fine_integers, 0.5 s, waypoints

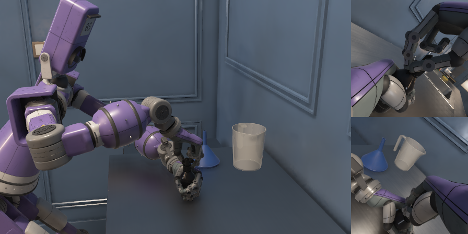R 512 -364 104, 0 0 -100, 95 32 0, 0, tips 24 47 119, 24 54 123, 6 59 123, -10 43 56. L 495 -411 41, -40 -89 -24, -91 41 -1, 0, tips 15 -41 120, 21 -52 122, 4 -42 119, -12 -48 119. Camera 328 -1382 585, 14 94 -30, 99 -15 -1
51208,-36413,10358,18326,25457,22,0,2438,4720,11895,2360,5403,12321,613,5927,12259,-992,4321,5623,49456,-41102,4057,10193,-15873,8118,0,1540,-4087,12034,2089,-5205,12197,443,-4154,11929,-1213,-4806,11874

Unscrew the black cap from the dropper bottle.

51276,-36455,10321,18204,25535,77,39,2022,6965,10703,1974,3845,11710,506,4419,11714,-988,4286,5659,49637,-40707,3562,10157,-15769,8113,0,1211,-6141,11194,1990,-4363,11972,531,-3857,11715,-1184,-4628,11802
